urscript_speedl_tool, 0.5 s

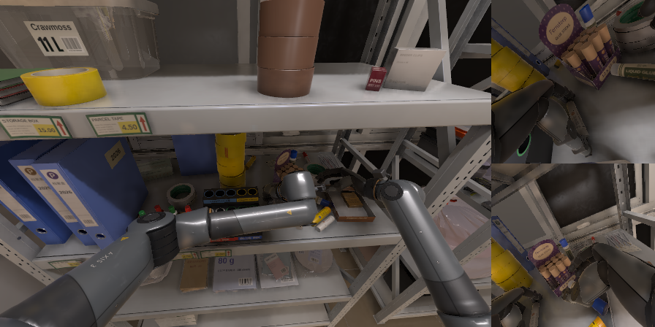R 265 432 485, -85 50 17, 20 1 98, 35, tips 17 21 124, 26 73 125, 6 73 124, -13 40 67. L 110 517 458, -1 100 0, 39 0 -92, 94, tips 17 8 123, 29 -101 125, 6 -103 125, -13 -40 64. Base. Camera 1535, 0 58 81, 100 0 0

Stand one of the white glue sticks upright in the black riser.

speedl(in_tool([0.000, 0.000, 0.000, 0.00, 0.00, 0.00]), a=5) # right
rq_move(161) # right
set_thumb([0.000, 0.000, 0.000]) # right
set_index([0.000, 0.000, 0.000]) # right
set_middle([0.000, 0.000, 0.000]) # right
set_ring([0.000, 0.000, 0.000]) # right
speedl(in_tool([0.000, -0.005, -0.075, 0.00, 0.01, 0.20]), a=5) # left
rq_move(16) # left
set_thumb([0.001, -0.011, -0.001]) # left
set_index([0.000, 0.005, 0.000]) # left
set_middle([0.000, 0.008, -0.002]) # left
set_ring([0.000, 0.000, 0.002]) # left
set_base([0.000, 0.000, 0.000])
